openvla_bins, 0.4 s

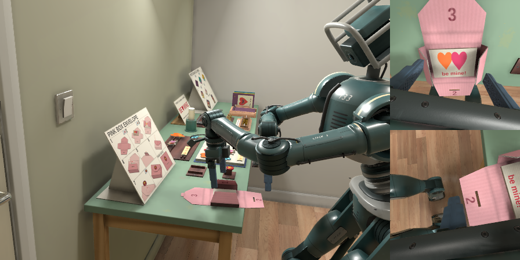R 255 202 1265, -5 97 -23, -100 -3 8, 0. L 83 163 1266, 11 95 30, 31 -32 90, 110. Base. Camera 597, 4 -96 -29

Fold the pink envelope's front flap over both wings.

128 128 128 128 128 128 0 126 128 128 116 93 95 255 128 128 128
